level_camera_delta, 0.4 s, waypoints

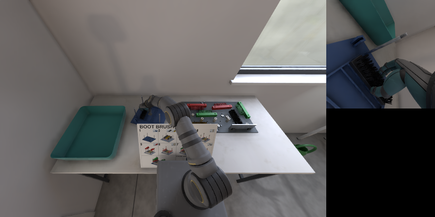R -151 705 574, 8 97 24, -95 0 32, 33, tips 12 17 104, 20 63 105, 5 63 105. Base. Head 0 50. Camera 748, 0 77 64, 100 0 0

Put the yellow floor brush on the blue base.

R500489501500500500503t501498500i500500500m501501500 B500500500
